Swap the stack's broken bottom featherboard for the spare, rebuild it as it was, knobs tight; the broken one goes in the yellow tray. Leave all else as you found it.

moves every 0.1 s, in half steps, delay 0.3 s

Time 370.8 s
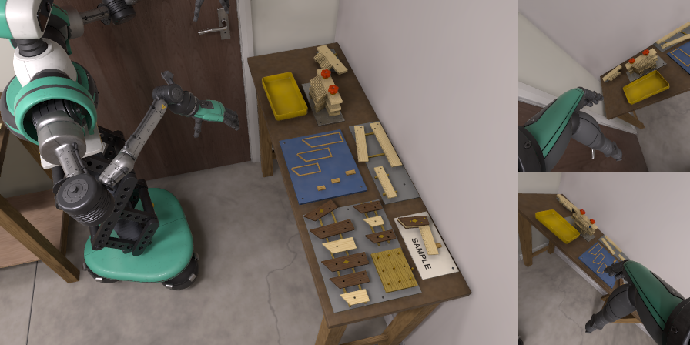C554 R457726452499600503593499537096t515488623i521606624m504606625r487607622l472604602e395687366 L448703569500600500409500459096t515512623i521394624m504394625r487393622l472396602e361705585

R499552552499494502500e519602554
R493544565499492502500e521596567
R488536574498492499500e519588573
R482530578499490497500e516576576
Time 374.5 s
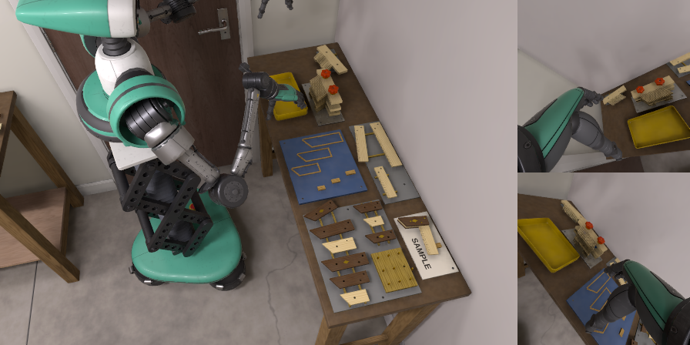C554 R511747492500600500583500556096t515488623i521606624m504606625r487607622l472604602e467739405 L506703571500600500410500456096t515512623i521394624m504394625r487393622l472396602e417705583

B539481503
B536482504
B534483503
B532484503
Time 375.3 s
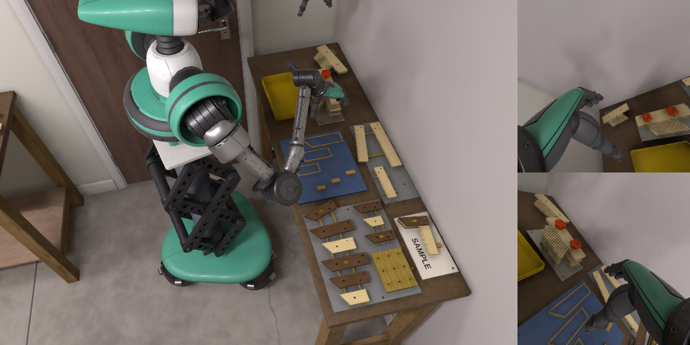C554 R547747493500600500582500558096t515488623i521606624m504606625r487607622l472604602e505739406 L540703572500600500411500454096t515512623i521394624m504394625r487393622l472396602e452705583

B515492501
B511494501
B508496500
hold
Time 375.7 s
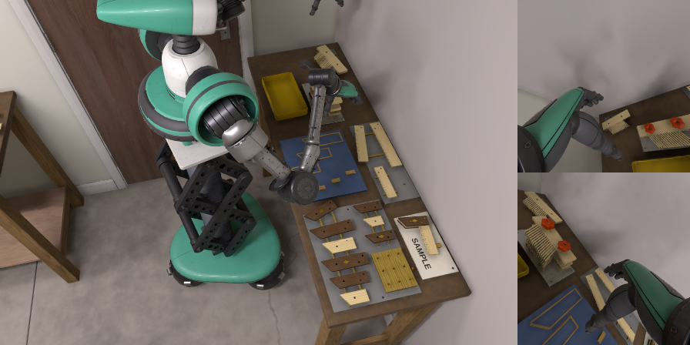C554 R557747494500600500581500558096t515488623i521606624m504606625r487607622l472604602e516739406 L550703573500600500411500454096t515512623i521394624m504394625r487393622l472396602e462705584

hold
hold
hold
hold
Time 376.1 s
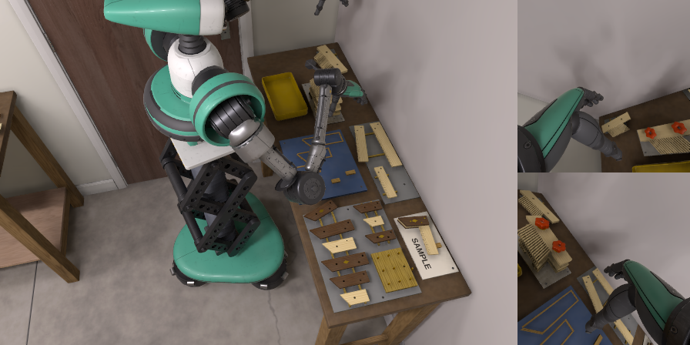C554 R560747494500600500581500558096t515488623i521606624m504606625r487607622l472604602e520739407 L553703573500600500411500454096t515512623i521394624m504394625r487393622l472396602e466705583

hold
hold
hold
Li501500500r500516501l500505502
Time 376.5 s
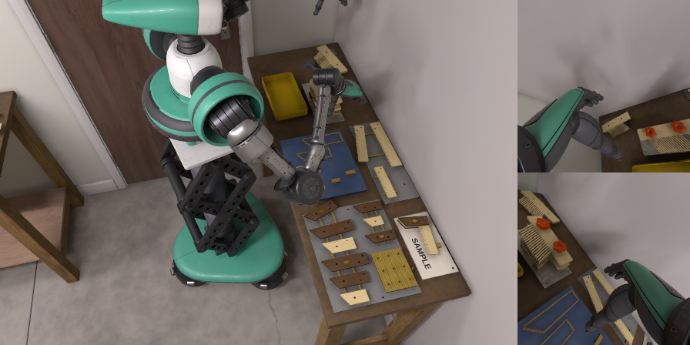C554 R560747494500600500581500558096t515488623i521606624m504606625r487607622l472604602e520739407 L552703573500600500411500454096t515512623i521394624m504394625r487393622l472396602e465705583

Li502500500m501500500r500544493l502529507
Lm502500500r502563465l506558492
Li502500500r503549448l507559464
Lr502521456l505535455
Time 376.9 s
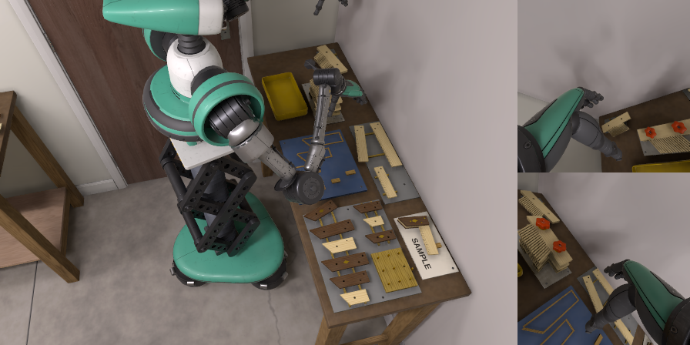C554 R560747494500600500581500558096t515488623i521606624m504606625r487607622l472604602e520739407 L553703573500600500411500454096t515512623i522394624m504394625r487402623l472399604e466705584

Lr501504479l501508465
Lr500500496l500500488
Lr500500498l500500495
Lr500500496l501500497
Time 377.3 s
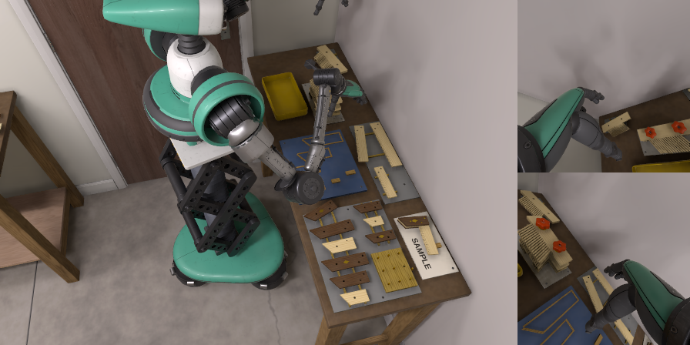C554 R560747494500600500581500558096t515488623i521606624m504606625r487607622l472604602e520739407 L553703573500600500411500454096t515512623i524395624m506394625r490459572l479462569e466705583

Ri501500500m501500500r500484501l500495502 Lr500500498l501500498
Ri502500500r500456492l502471507 Lr500500498l500500499
Rm502500500r502437465l506442492 Lr500500499
Ri502500500r503451448l507441464
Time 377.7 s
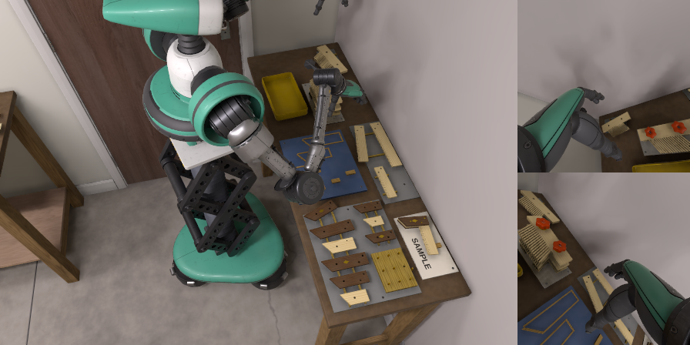C554 R560747494500600500581500558096t515488623i521606624m504606625r487606622l472604602e520739407 L553703573500600500411500454096t515512623i524395624m506394625r490460568l479461560e466705583

Rr502477456l505465455 Lr500500499
Rr501496479l501492465
Rr500500495l500500488
Rr500500498l500500495 Lt500498500i500504501m500502500
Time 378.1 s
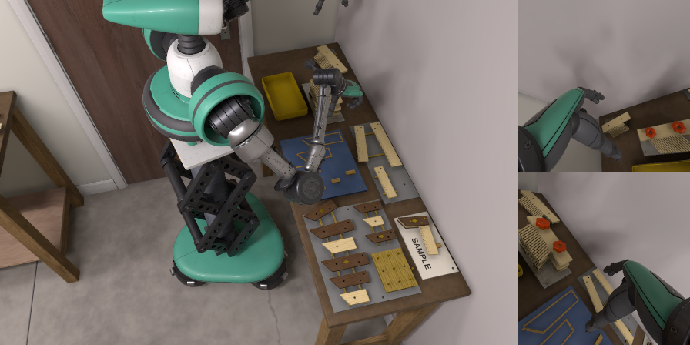C554 R560747494500600500581500558096t515488623i523605624m506606625r490540581l479540584e520739407 L553703573500600500411500454096t515512623i524395624m506394625r490460567l478461560e466705583

Rr500501496l501500497 L499512497500506500500t500493501i500510501m500507500
Rr500500498l501500498 L500528494500512500500t500489501i500514501m500512500
Rr500500498l500500499 L499544491500520500500t500485501i500512500m500512500
Rr500500499 L499556489500526500500t500488500i500511500m500512500
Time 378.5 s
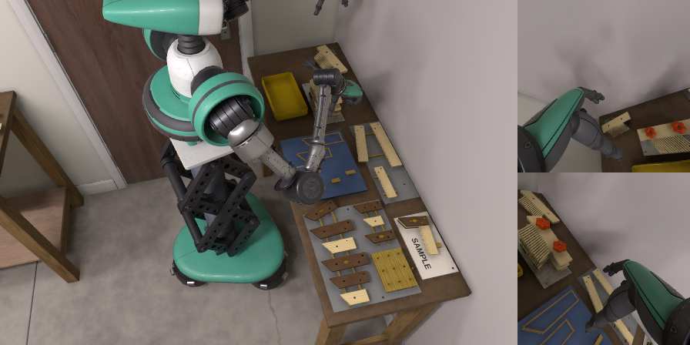C554 R560747494500600500581500558096t515488623i524605624m506606625r490539569l478538561e520739407 L553703573500600500411500454096t515511623i524397625m506395625r490460566l478461560e466705583

L500564487500528500500t500488500i500510500m500512500
L500568485498530499500t500494500i500504500m500511500
L498570485498530499500t500494500i500504500m500505500
L498570487500532500500t500497500i500501500m501500500
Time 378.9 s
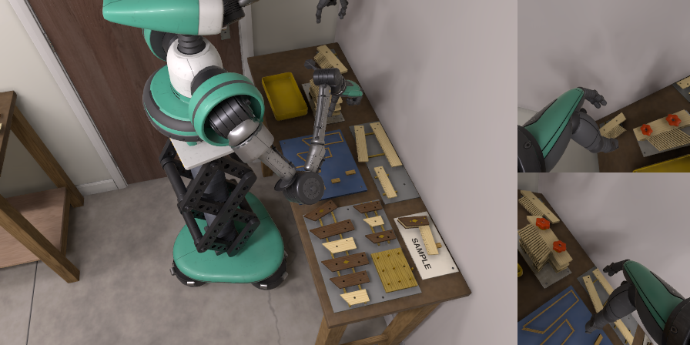C554 R560747494500600500581500558096t515488623i524605624m506606625r490540566l478539560e520739407 L553713571500600500405500469069t515495624i524413626m506410625r490460566l478461560e462710584

L498574485500532500500t500488499i499507499m500504499r500500498l501499498
L498576485500534500500t500499500i500501500m500502500r500500499l501499500
L498580485500534500500r500500501
L499582483498536499500r500500501l500500501
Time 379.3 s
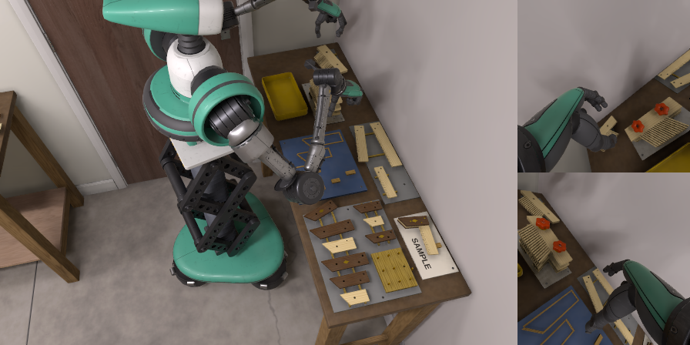C554 R560747494500600500581500558096t515488623i524605624m506606625r490540566l478539560e520739407 L553728568500600500400500491056t515488624i524418626m506417625r490460566l478461560e456717585

L499582483498534499500
L500580485500530500500
L499566489500522500500
L500548494500512500500
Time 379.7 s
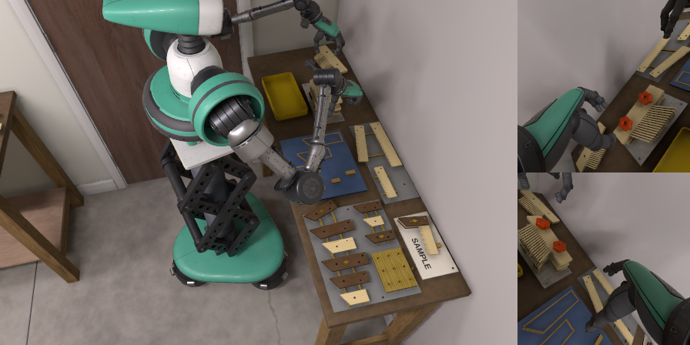C554 R560747494500600500581500558096t515488623i524605624m506606625r490540566l478539560e520739407 L552745564500600500401500517054t515487624i524419626m506419625r490460566l479461560e451724584

L501528498
L500514500
L498504499500500500500
hold
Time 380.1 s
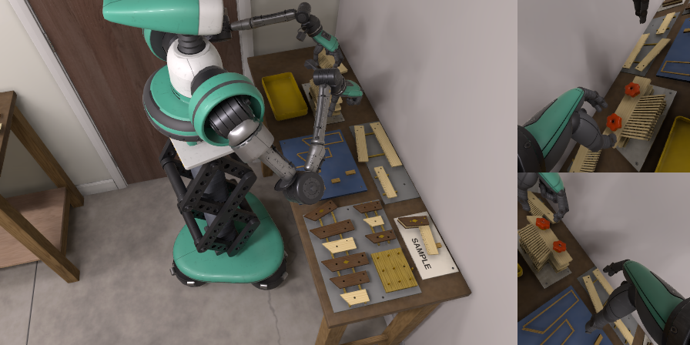C554 R560747494500600500581500558096t515488623i524605624m506606625r490540566l478539560e520739407 L553758563500600500405500530054t515488624i524419626m506419625r490460566l479461560e449728582

L500500500
hold
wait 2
R486510506500504500500t500504501i500493501m500496500 L504508501
R471520514500508500500t500510501i500487501m500490500 L508518502499500497500
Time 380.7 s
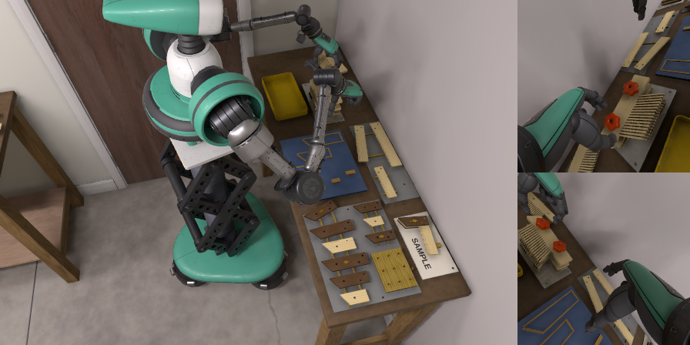C554 R560747494500600500581500558096t515488623i524605624m506606625r490540566l478539560e520739407 L553759563500600500405500530054t515488624i524419626m506419625r490460566l479461560e449729581

R457532522500512500500t500511501i500486501m500488500 L506530502
R450536526502514501500t500512500i500489500m500488500 L502534501
R446540527502516501500t500512500i500489500m500488500 L498526499
R446540527502516501500t500513500i500491500m500488500 L498512499
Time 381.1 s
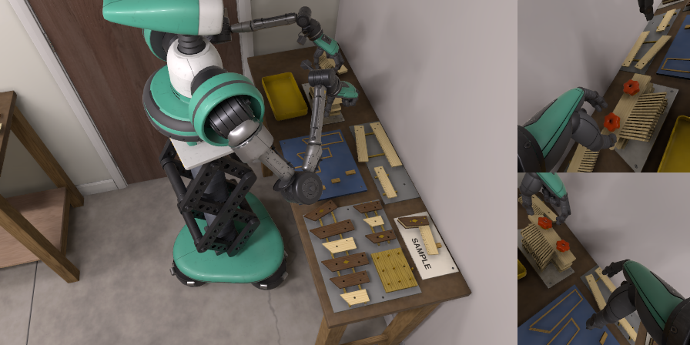C554 R556750496500600500584500555088t515494624i524595626m506600625r490540566l478539560e519740407 L554762563500600500405501530054t515488624i524419626m506419625r490460566l479461560e449729581

R451536525500514500500t500507500i500496500m500495500 L500504500
R461530519500512500500t500505500i500498500m500495500
R477516512t500504500i500497500m500498500
Rt500513499i499493499m500493499r500501498l501501498
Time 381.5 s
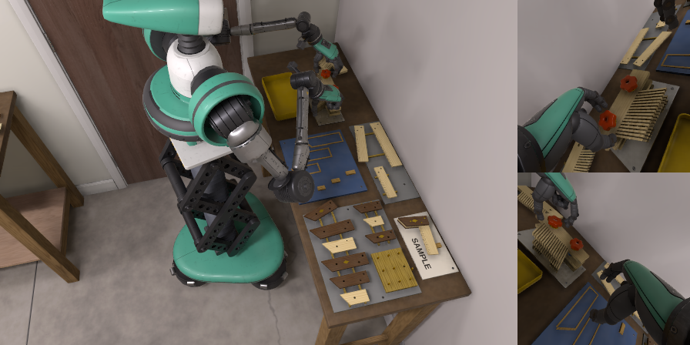C554 R545758502500600500589500545060t515509624i524583626m506585625r490540566l478539560e514746412 L554766563501600500405501530054t515488624i524419626m506419625r490460566l479461560e448731580

Rt500502500i500498500m500498500r500501500l501500500
R500500500t500498500i500502500
Rr500500501l500500501 Lt500497500i500503500m500503500
Rm500501500 Lt500494500i500505500m500505500
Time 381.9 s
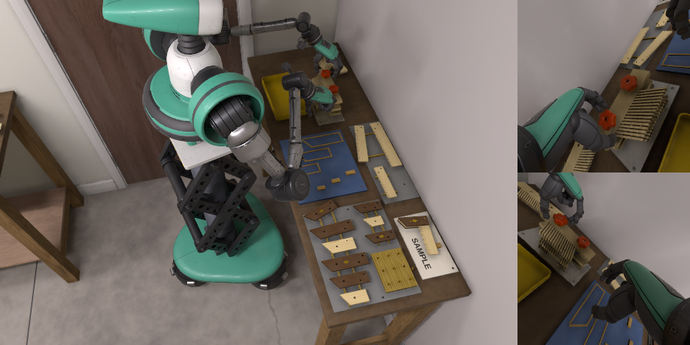C554 R540761504500600500591500541047t515518624i523578625m506580625r490540565l479539559e511748415 L554767563501600500405501530054t515488624i524419626m506419625r490460566l479461560e448731580

Lm500505500
Rt500499500 Lt500495500i500505500m500505500
Lt500496500i500505500m500505500
Lt500496500i500506500m500505500
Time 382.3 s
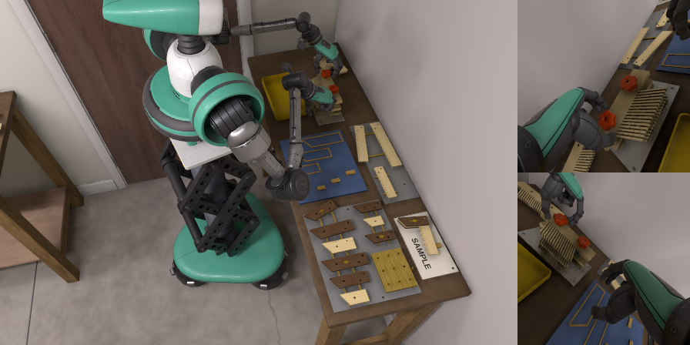C554 R541762504500600500591500541053t515513624i524581625m506581625r490540566l479539560e511748415 L554767563501600500405501530047t515484624i524422626m506422625r490460566l479461560e448731580

Lt500496500i500506500m500505500
Lt500496500i500506500m500505500
Lt500496500i500501500m500505500
Lt499500500i500502500m501500500
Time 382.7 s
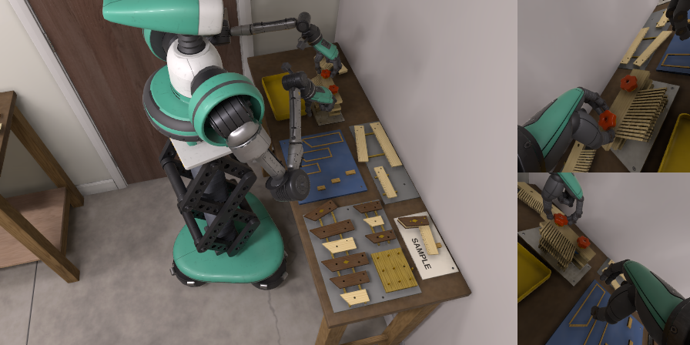C554 R541762504500600500591500541054t515512624i524581625m506581625r490540566l479539560e511748415 L554767563501600500405501530036t515479624i524428626m506428625r490460566l479461560e448731580

Lt501486497i499509498m500506498r500500499l500500499
Lt502472491i498516495m500512495r500500497l500500497
L498500499500498500500t503472491i498516495m499513495l501500497
L500500500500478500500t503471491i498517495m499514495r500500497
L500498500500454500500m499515494r500500497l501499498
L500500500499426502500t503470490i497517495l501499498
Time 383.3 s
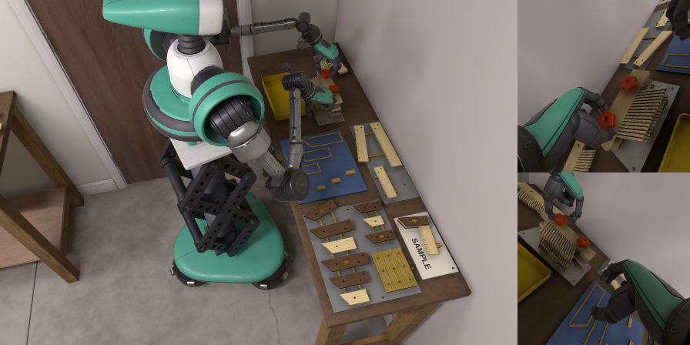C554 R541762504500600500591500541054t515512624i524581625m506581625r490540566l479539560e511748415 L554767563501600500405501530030t515476624i524431626m506432625r490460564l478461558e448731580

L500500500499410502500r500500497l500500498
L500498500500436500500t504467488i497518495m500516494r500500497l500500498
L500498500501474498500t505464486i497520494m500517493l500500498
Lt506461484i497521493m500518492r500499497l500499498
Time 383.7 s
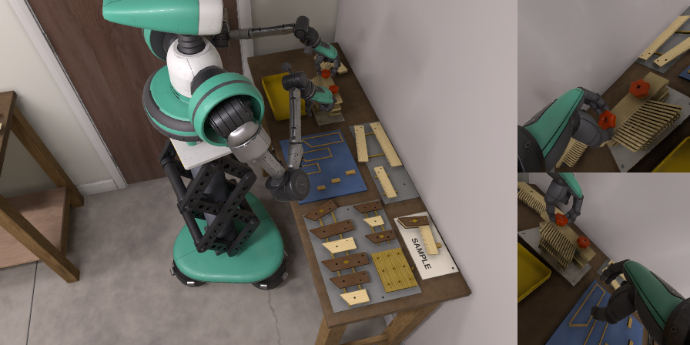C554 R540762504500600500591500541054t515512624i524581625m506581625r490540566l479539560e511748415 L554767563500600499400500491029t515476624i524432625m506432625r490460561l479460555e447733578

Ll500499498
Lt504470490i498516496m499514495
L502500494501500503500t501490498i499505499m500505499r500500501l500500501
L505502483501502503500t500501500i500499500m500499500
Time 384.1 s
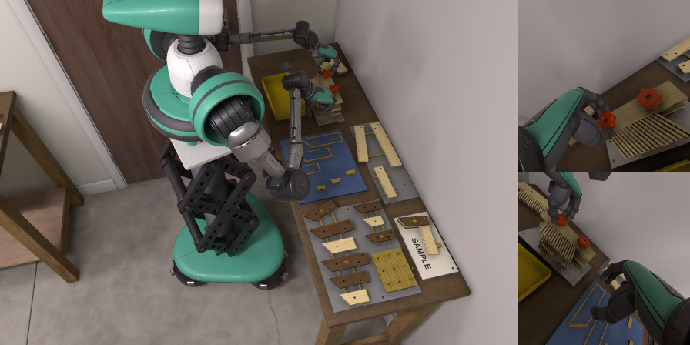C554 R541762504500600500591500541054t515512624i524581625m506581625r490540566l479539560e511748415 L554767563501600499404501471029t515476624i524432626m506432625r490460558l479459553e448736576

L514504456t500501500m500499500r500501501e521500488
L512502441500504500500t501502500i500497500m500499500l500501500
L481500481t500503500i500496500m500499499
L449500543t500505500i500493500m500494500r500500503l501501502
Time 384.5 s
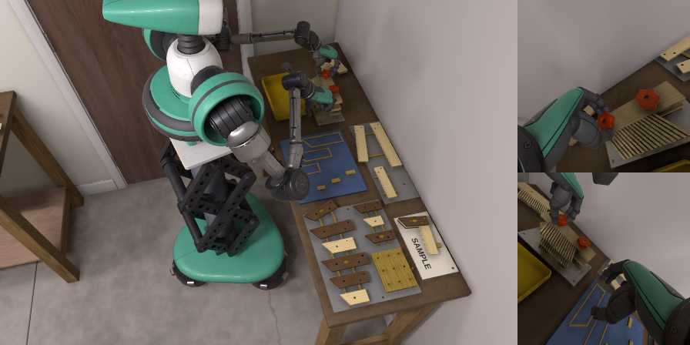C554 R540761504500600500591500541054t515512624i524581625m506581625r490540566l479539560e511748415 L554767561500600500404500472031t514477624i524433626m506430626r490459558l478459553e449736575

L465500587500502500500i500495500m500495500r500500504l501501504
L500502601t501502500
L537502543499500502500i498505499m499506498
L557500465m500501500r500500502l500500502
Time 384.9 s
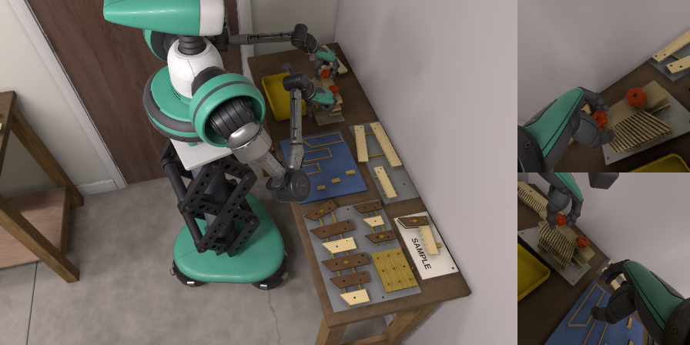C554 R541762503500600500591500541054t515512624i524581625m506581625r490540566l479539560e511748415 L551767560501600500403501474045t514481624i525424626m508417627r490460560l479460554e447736576

L536498411500502500500
R502500494 L496496405t503498500r500500502l500500502
L458498460501504498500t509490500r500500502l500500502
L440500538
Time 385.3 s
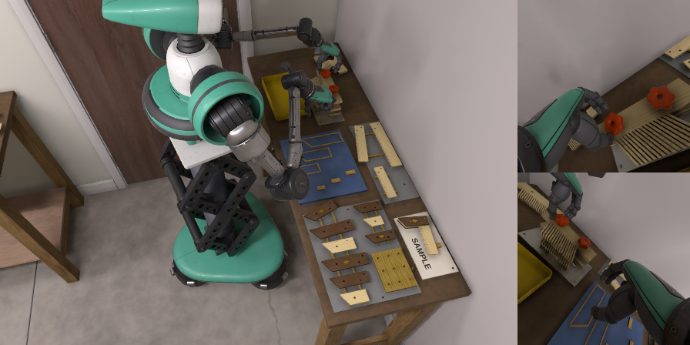C554 R540762504500600500591500541054t515512624i524581625m506581625r490540566l479539560e511748415 L557767565499600500403499475048t508488624i524425625m506425625r490460563l479461557e451734576

L466500590t500499500
L505502598499500502500
L540502540499502502500i498506500m499507499e534482500
L556498461m500501499
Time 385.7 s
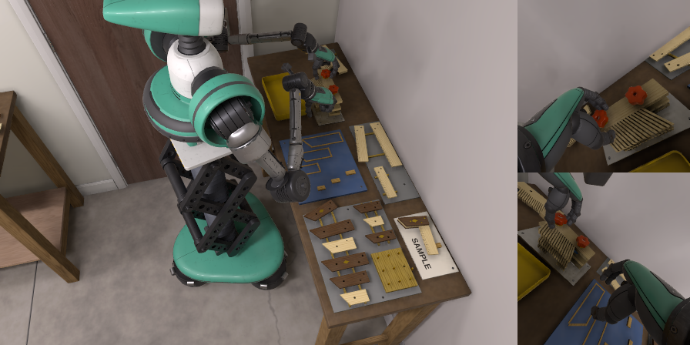C554 R541762503500600500591500541054t515512624i524581625m506581625r490540566l479539560e511748414 L550767560501600500403501478046t516481624i525423625m508416627r490460565l479461559e446736576

L532496409
L492496405500502500500m500499500
L457498462t510490500
L441500541500502500500t503496500
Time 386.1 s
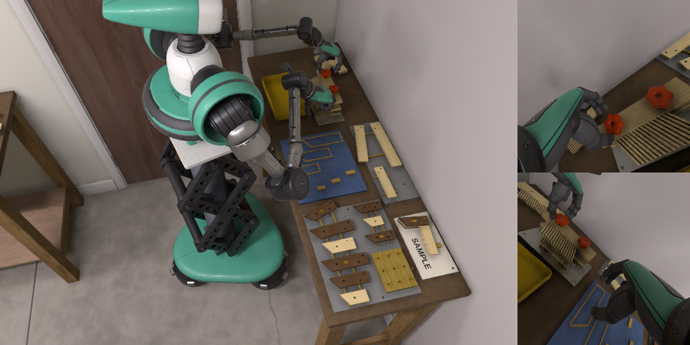C554 R540762504500600500591500541054t515512624i524581625m506581625r490540566l479539560e511748415 L557767565499600500402499478047t507488624i524425625m506426625r490460566l479461560e451733577

L468500591
L508502597i500499500m499507499
L541502538500500500500t499501500i498506499
L557500459500502500500
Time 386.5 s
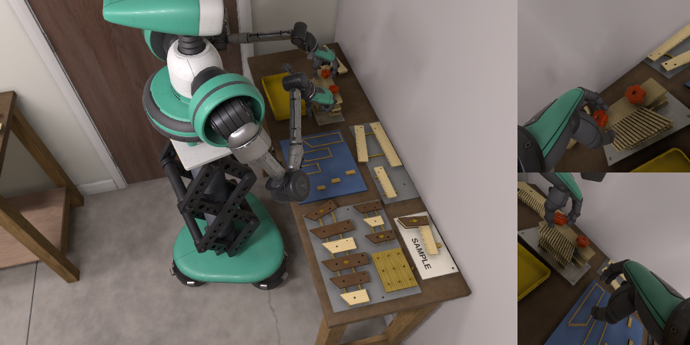C554 R541762503500600500591500541054t515512624i524581625m506581625r490540566l479539560e511748414 L550766561500600500402500481047t516481624i524423626m507416627r490460566l479461560e446735577

L528498408502502501500
L488496404t504498500m500499500e504514487
L455498463501502498500t511490501
L445500544500502500500t503496500
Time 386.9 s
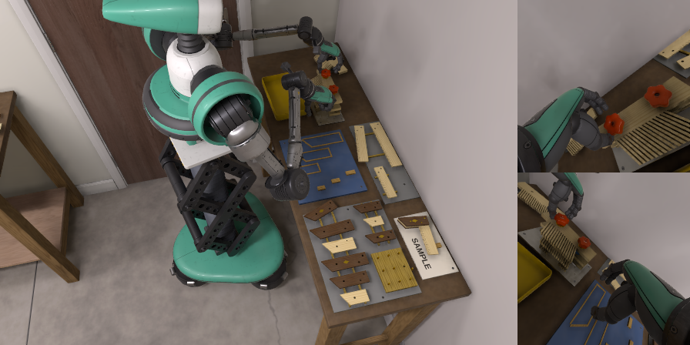C554 R540762504500600500591500541054t515512624i524581625m506581625r490540566l479539560e511748415 L557767565499600500402499481047t506488624i523425625m506425625r490460566l479461560e451733576

L472500592498502499500
L512502598499502502500m499507499
L541502538t499501500m499506499
L555498456500502500500m500502500
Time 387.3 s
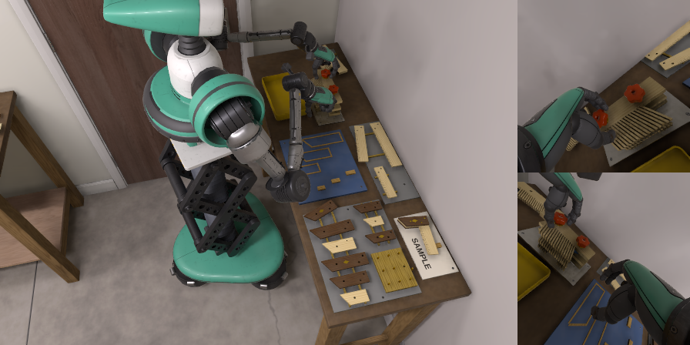C554 R541762503500600500591500541054t515512624i524581625m506581625r490540566l479539560e511748414 L550766561501600500401501484046t516481625i524423625m508417627r490460566l479461560e446735578

L526498408
L485496405501502498500m500499500
L454496465t510490500
L444500546500502500500
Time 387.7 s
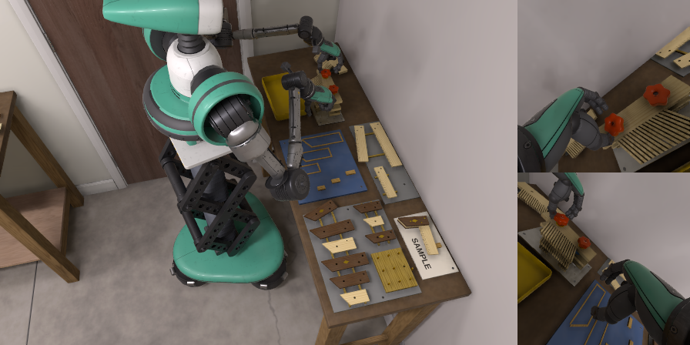C554 R540762504500600500591500541054t515512624i524581625m506581625r490540566l479539560e511748415 L558767565499600500401499485047t507488624i523425625m506425625r490460566l479461560e451733577

L474502592t501499500
L514504596t499500500m499507499
L544502534499500502500i499506500m499506499
L554498454500502500500m500502500
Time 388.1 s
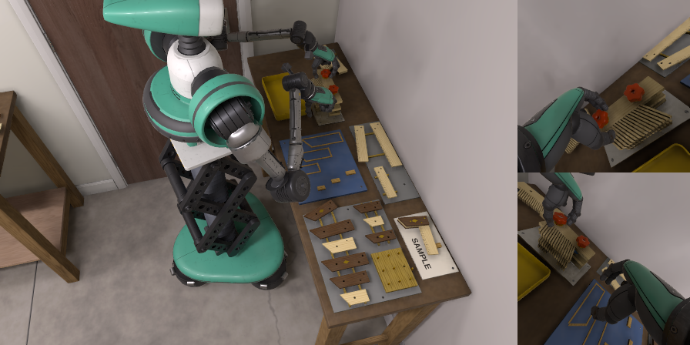C554 R541762503500600500591500541054t515512624i524581625m506581625r490540566l479539560e511748414 L550766561501600500401501487046t516481624i524422625m507417626r490460566l479461560e446735578

L522498408e533506475
L481498406500502500500t504498500m500499500
L454498465499504497500t511491501
L447500544t504496500
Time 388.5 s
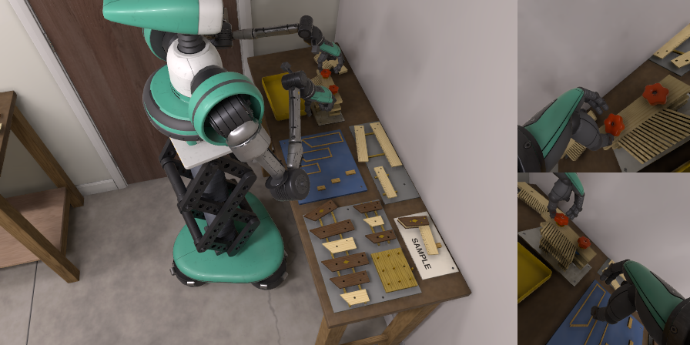C554 R540762504500600500591500541054t515512624i524581625m506581625r490540566l479539560e511748415 L558767565499600500401499487047t506487624i524425625m506426625r490460566l479461560e451733577

L478500592500502500500t501499500
L517502595m499507499
L544502534499500502500t499501500m499506499
L552498455500502500500m500502500
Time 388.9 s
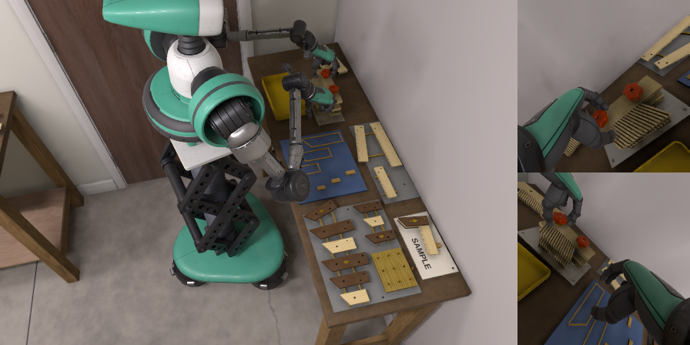C554 R541762503500600500591500541054t515512624i524581625m506581625r490540566l479539560e511748414 L550766561501600500400501490046t516481624i525423626m507416626r490460566l479461560e445734579

L520498408
L479496406501502498500m500499500
L452496464t510491500
L448500547500502500500t503496500
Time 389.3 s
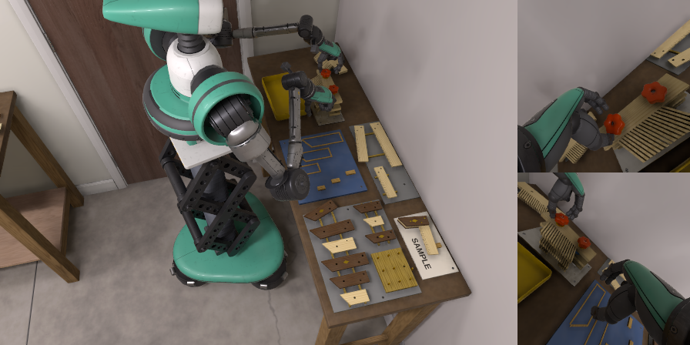C554 R540762504500600500591500541054t515512624i524581625m506581625r490540566l479539560e511748415 L558767565499600500400499491047t507487624i524425625m506426625r490460566l479461560e451732578

L481500595
L521504596499502502500t499500500m499507499
L544502533
L550498453
